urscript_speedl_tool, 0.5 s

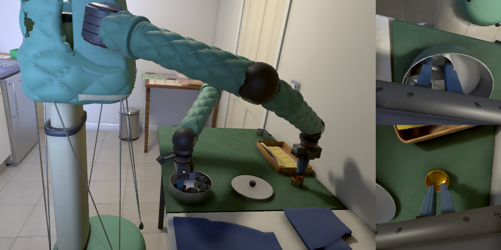R 554 569 1032, 0 100 0, 99 0 14, 10. L 24 609 886, 0 100 0, -13 0 99, 22. Base. Camera 646, 3 36 93, 100 -9 0

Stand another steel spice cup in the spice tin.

speedl(in_tool([0.000, 0.000, 0.000, 0.00, 0.00, 0.00]), a=5) # right
rq_move(232) # right
speedl(in_tool([-0.001, 0.001, 0.004, 0.00, -0.01, 0.00]), a=5) # left
rq_move(215) # left
set_base([0.000, 0.000, 0.000])
